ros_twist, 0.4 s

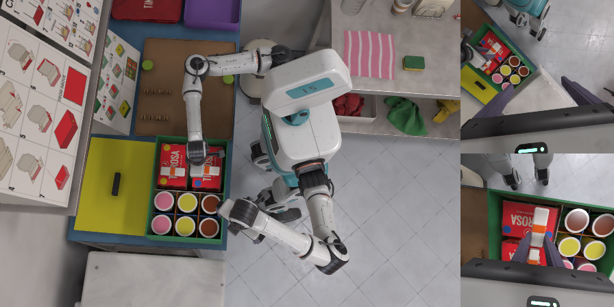R 415 44 189, -1 0 -100, 28 96 0, 34. L 337 330 494, 0 0 -100, -64 77 0, 128. Base. Camera 434 482 1836, -9 -28 -96, -98 22 3

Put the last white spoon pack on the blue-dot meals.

right_twist: {linear: {x: -0.003, y: 0.000, z: -0.047}, angular: {x: 0.00, y: -0.02, z: 0.03}}
right_gripper: {position: 0.030}
left_twist: {linear: {x: 0.000, y: 0.000, z: 0.000}, angular: {x: 0.00, y: 0.00, z: 0.00}}
left_gripper: {position: 0.128}
cmd_vel: {linear: {x: 0.000, y: 0.000}, angular: {z: 0.000}}
